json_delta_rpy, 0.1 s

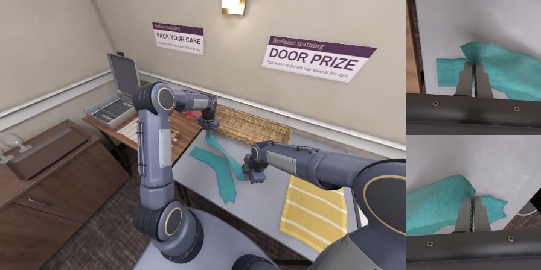R 386 -7 923, 5 3 -100, -83 -55 -5, 3. L 538 274 923, 1 -6 -100, 1 -100 6, 4. Base. Camera 42 39 1518, 59 33 -74, 49 -87 0

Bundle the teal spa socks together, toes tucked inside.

{"right": {"position": {"x": -15.6, "y": 10.0, "z": -10.9}, "grip": 0.00}, "left": {"position": {"x": -15.7, "y": 10.5, "z": -10.5}, "grip": 0.02}}
